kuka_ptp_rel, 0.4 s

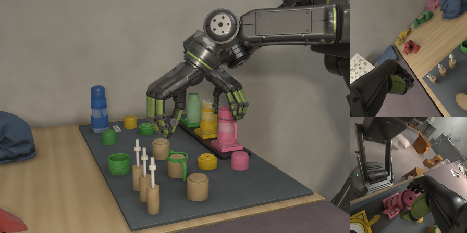R joints 39 37 -43 101 89 -97 -76, 369 -148 133, -1 -1 -100, -56 83 -1, 64, tips 15 7 124, 21 87 126, 4 87 125, -13 87 122, -28 89 109. L joints 83 30 -87 64 -113 53 -150, 680 178 216, 0 -1 -100, -98 17 0, 0, tips 15 -41 124, 22 -51 126, 4 -50 125, -12 -51 121, -28 -53 110. Torso joints 457. Base. Camera 939 912 470, -34 -90 -28, -94 35 -1

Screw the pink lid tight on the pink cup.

R: PTP_REL {A1 -0.84, A2 0.60, A3 0.76, A4 0.83, A5 -0.30, A6 1.44, A7 2.28}
R: GRIP(52.7)
R: SET_thumb({thumb_x 0.1, thumb_y 3.4, thumb_z -0.2})
R: SET_index({index_x -0.1, index_y -9.4, index_z -0.8})
R: SET_middle({middle_x -0.1, middle_y -9.3, middle_z -0.5})
R: SET_ring({ring_x 0.0, ring_y -8.2, ring_z 0.0})
R: SET_little({little_x 0.1, little_y -7.8, little_z 0.2})
L: PTP_REL {A1 0.01, A2 0.03, A3 0.00, A4 0.08, A5 -0.03, A6 0.02, A7 0.05}
L: GRIP(0.3)
